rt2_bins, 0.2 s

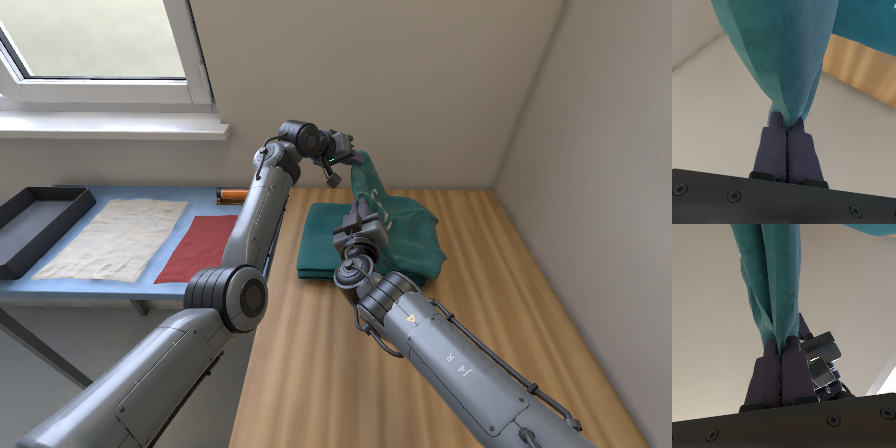R 685 311 223, 85 53 -4, -48 74 -47, 7. L 844 424 230, 82 -18 -55, -20 81 -55, 6. Base. Head 36 41. Camera 229 49 634, 61 44 -66, 58 -81 0

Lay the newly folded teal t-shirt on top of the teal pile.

0 128 128 111 128 128 128 243 128 128 111 128 128 128 243 128 128 128 128 128
